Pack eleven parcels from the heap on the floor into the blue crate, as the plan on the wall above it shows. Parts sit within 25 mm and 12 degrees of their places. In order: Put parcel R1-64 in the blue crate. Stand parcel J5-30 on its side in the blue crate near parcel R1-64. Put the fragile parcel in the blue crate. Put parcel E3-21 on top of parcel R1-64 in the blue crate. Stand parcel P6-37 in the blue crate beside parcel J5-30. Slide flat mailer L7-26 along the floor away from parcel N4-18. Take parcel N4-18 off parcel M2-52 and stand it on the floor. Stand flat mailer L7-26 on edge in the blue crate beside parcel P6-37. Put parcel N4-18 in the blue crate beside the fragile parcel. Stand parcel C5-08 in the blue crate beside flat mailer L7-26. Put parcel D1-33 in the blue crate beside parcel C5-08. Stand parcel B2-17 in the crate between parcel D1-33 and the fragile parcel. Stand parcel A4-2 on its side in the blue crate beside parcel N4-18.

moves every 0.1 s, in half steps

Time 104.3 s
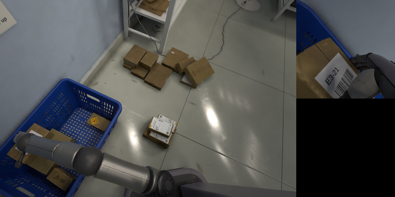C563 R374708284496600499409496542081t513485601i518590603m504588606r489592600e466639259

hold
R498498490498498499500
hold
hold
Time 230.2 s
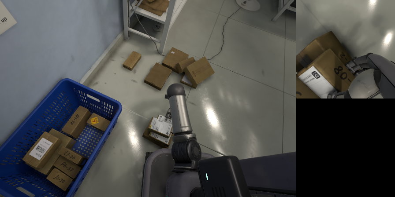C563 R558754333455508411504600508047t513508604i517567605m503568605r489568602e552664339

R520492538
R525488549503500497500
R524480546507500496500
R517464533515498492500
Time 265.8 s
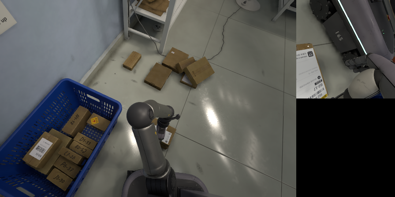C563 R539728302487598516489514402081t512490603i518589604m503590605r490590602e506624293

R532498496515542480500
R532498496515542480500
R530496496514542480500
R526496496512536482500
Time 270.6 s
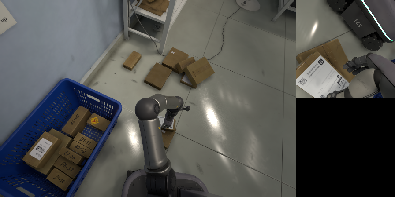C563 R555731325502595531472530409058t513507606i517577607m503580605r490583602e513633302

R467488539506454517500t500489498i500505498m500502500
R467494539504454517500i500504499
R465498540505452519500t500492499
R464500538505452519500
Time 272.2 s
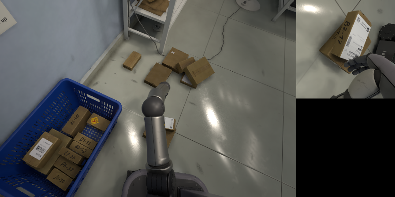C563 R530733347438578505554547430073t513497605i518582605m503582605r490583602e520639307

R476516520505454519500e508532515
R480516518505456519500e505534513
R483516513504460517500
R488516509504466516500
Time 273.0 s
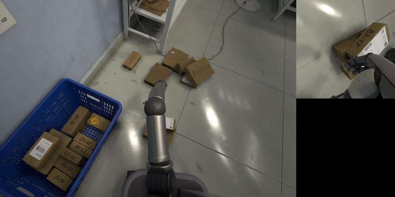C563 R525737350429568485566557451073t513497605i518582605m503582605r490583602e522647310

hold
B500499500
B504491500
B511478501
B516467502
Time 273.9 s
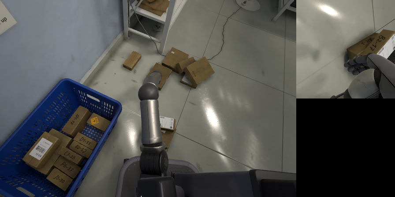C563 R519738367429569484566557451073t513497605i518582605m503582605r490583602e516647327

hold
hold
hold
hold
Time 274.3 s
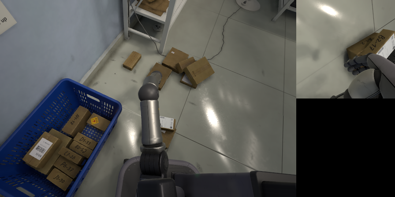C563 R519737366429568484566557451073t513497605i518582605m503582605r490583602e516647326

hold
R507504494501492504500
R514510488500484508500
R521516484500474515500
R527522483499466519500
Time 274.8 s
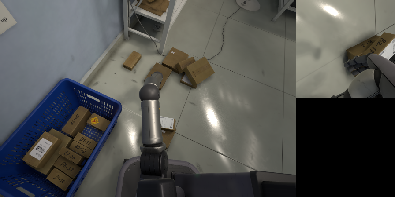C563 R520739365428566479567560456073t513497605i518582605m503582605r490583602e517648327

R531524484499460521500e517538510
R532526481499458521500
R534524481500456523500
R534524479500456523500
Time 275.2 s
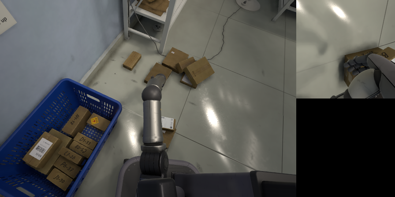C563 R526743361427557462568567471073t513497605i518582605m503582605r490583602e521654328

R536522480500456525500
R536520479500458525500
R538518478500458525500
R538516478500458525500
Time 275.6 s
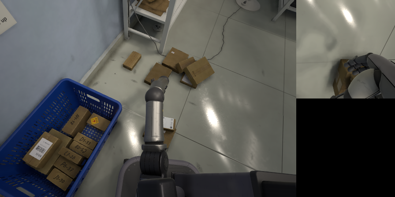C563 R532746357432547444563577487073t513497605i518582605m503582605r490583602e525660329

R538514478500458525500
R538512478500458525500
R540510478501458527500
R540508478501458527500
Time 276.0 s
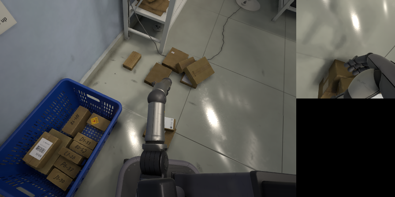C563 R538748353441537429553585501073t513497605i518582605m503582605r490583602e528665329

R542506477501460527500
R542504477501460527500
R544504477499460529500
R544502477499460529500
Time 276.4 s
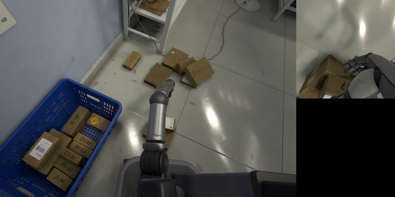C563 R546749349454529416538592511073t513497605i518582605m503582605r490583602e531669329

R546500476499460529500
R545500474499460529500
R545500474499462529500
R545500474499464529500
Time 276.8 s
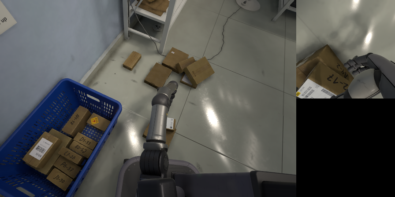C563 R554749345469522407519597517073t513497605i518582605m503582605r490583602e534674329

R538498478498470525500
R530498482499476519500
R520498489
R511498493500492506500
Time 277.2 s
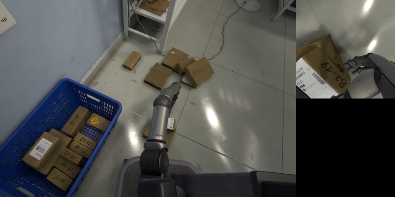C563 R559749342481518403505598517073t513497605i518582605m503582605r490583602e536676328

hold
R500498500
hold
hold
hold
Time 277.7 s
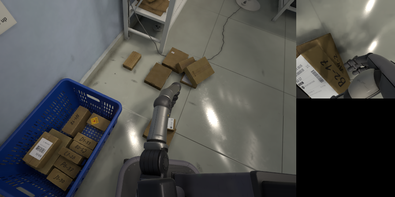C563 R560749342482518403503598517073t513497605i518582605m503582605r490583602e537677328

R498510490
R495520481
R493522471
R491518465
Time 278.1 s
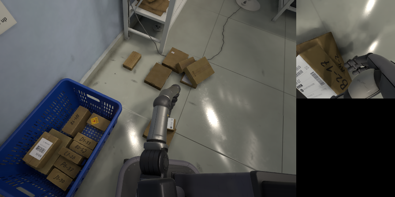C563 R559752339482517403503598517073t513497605i518582605m503582605r490583602e536676328

R493512463500500498500
R493508463
R495504472
R498500484500500500500
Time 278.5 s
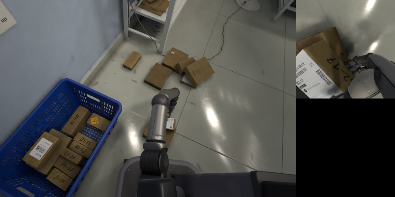C563 R558753333482517403504598517073t513497605i518582605m503582605r490583602e534673329

hold
R500498498
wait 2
Rt500504500i500495500m500495500r500495500
hold
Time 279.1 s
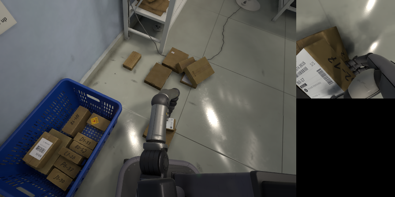C563 R558753333482517403503599517068t513499605i518579606m503579605r490580602e533672329

Rt500504500m500495500r500495500
Rt500504500i500496500m500495500r500495500
Rt500504500i500496500m500495500r500495500
Rt500504500i500496500m500495500r500495500
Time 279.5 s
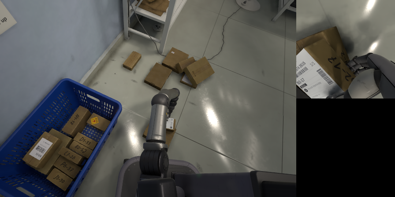C563 R558753333482517403503599517059t513503605i518575605m503574605r490575602e533672329

Rt500504500i500496500m500495500r500495500
Rt500504500i500495500m500495500r500495500
Rt500504500i500495500m500495500r500495500
Rt500504500i500495500m500500499r500499500
Rt500499500i500495500m500501500r500501500
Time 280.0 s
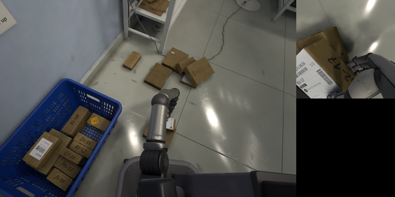C563 R558753333482517403503598517050t513507605i517569605m503570605r490570602e533672329

Rt500506500i500497500m500498500r500499500
Rt501514499i500493500m500494500r500498500
Rt501522497i500489499m500493499r500497500
R501496506r500497500
R504492517t501520497i500487498m500491498
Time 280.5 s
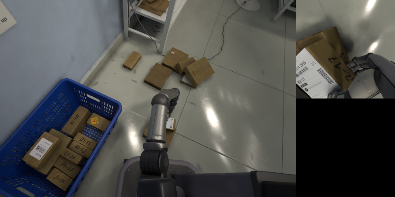C563 R558753334482517403503599517047t513509605i518569606m503569605r490570602e533672329

R504480526508500498500t501520497r500496500
R504464526517500496500
R502446518528500495500
R503434512535500493500
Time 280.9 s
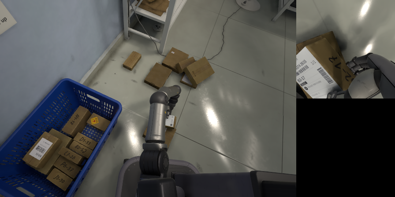C563 R559748337482527405505596527046t514509605i518568605m503568605r489569602e531668329

R497434511539500492500
R486442516539498492500
R467456531540496494500
R443466552543494497500
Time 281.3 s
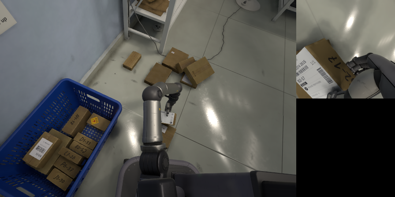C563 R556740341485548414508588548046t514509605i518568605m503568605r489568602e521654328

R421478570546492501500
R403486580548492502500t499521497
R394494585549492504500
R385500585549494506500
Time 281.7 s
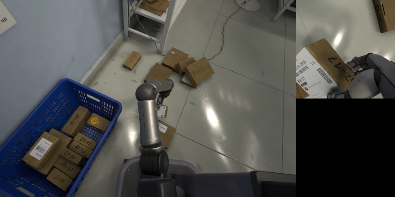C563 R541739354488569429504572570047t513509605i518568605m503568605r489568602e513645325

R380504582549494506500
R378504579548496509500
R375502575546496509500
R371498570544498511500
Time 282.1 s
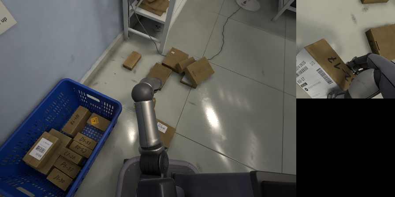C563 R521741368487585449499551586047t513509605i518568605m503568605r489568602e509639322

R370494564544500511500
R369486560542502512500
R368478556542502512500
R367470552541504514500
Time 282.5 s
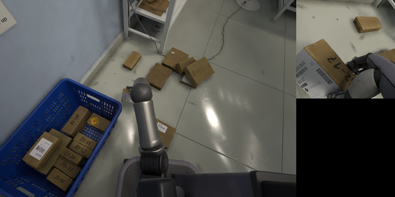C563 R499740379481594471497529596047t513509605i518568605m503568605r489568602e508636321

R366460549539506515500
R368452542537508515500
R371442537534508514500
R374432530533508514500
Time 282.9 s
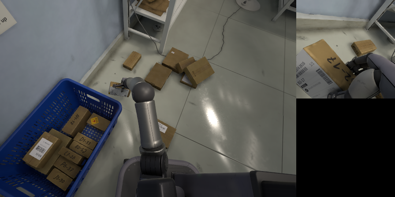C563 R477733386472596491499509600047t513509605i518568605m503568605r489568602e509634320

R376422525531510517500
R381414520529512517500e498488492
R386406513530512519500e484484486
R390398505528512520500
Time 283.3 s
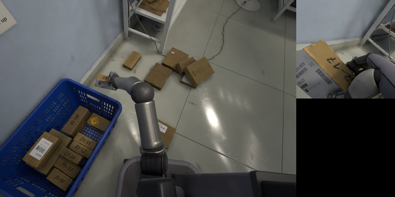C563 R458719390464593509505492600047t513509605i518568605m503568605r489568602e509632318

R396394496528514520500
R401388486526516520500
R407386474524516521500
R412384462522516521500
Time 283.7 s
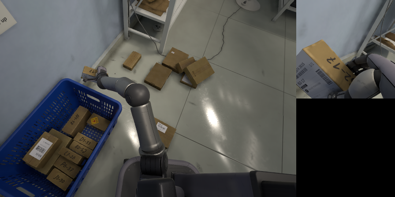C563 R441701388455586526515479597047t512508605i518567605m503568605r489568602e504627313

R420384452520516522500e479462460
R425386441519518520500e478458454
R433400422515520517500
R439424400509522512500
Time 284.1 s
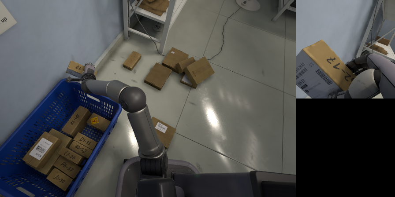C563 R429684378450577539528472592047t512508605i518567605m503568605r489568602e500620306

R451462380501524506500
R465498369493524496500
R480530365484522487500
R497550365479520481500
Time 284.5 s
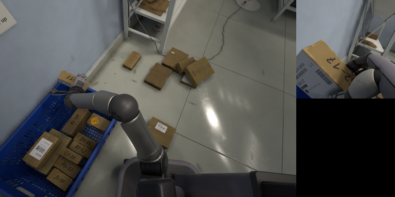C563 R423684358457580542540475588047t512508605i518567605m503568605r489568602e493615296

R510560368475518475500
R521566371474514470500
R528566375471512466500
R535564380470510462500
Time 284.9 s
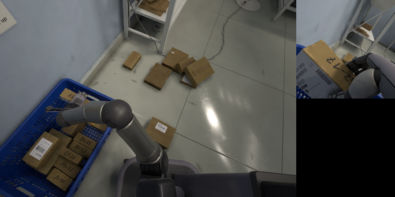C563 R427695336474591533544481588047t512508605i518567605m503568605r489568602e488615291

R540560382467506461500
R544554388469504460500
R543544402470502464500
R536532421476502469500
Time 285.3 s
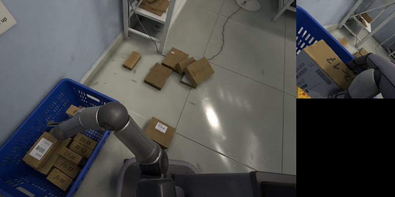C563 R434704318495598518543486589047t512508605i518567605m503568605r489568602e485616289

R527522446482502478500
R515510469
hold
hold
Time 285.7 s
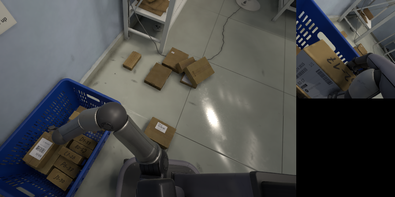C563 R437706313503599512542488590047t512508605i518567605m503568605r489568602e484617289

hold
hold
R500520498
R501546498
R501578498
